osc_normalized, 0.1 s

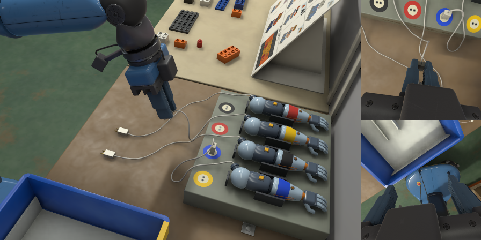R 457 59 175, 0 0 -100, 0 -100 0, 94. L 490 432 97, 31 14 -94, 41 -91 0, 13. Camera 822 59 576, -44 55 -71, 75 66 5

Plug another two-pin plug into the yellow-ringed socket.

[0.000, 0.000, 0.000, 0.000, 0.000, 0.000, -1.00, 0.101, -0.064, 0.016, 0.061, -0.141, -0.013, 1.00]
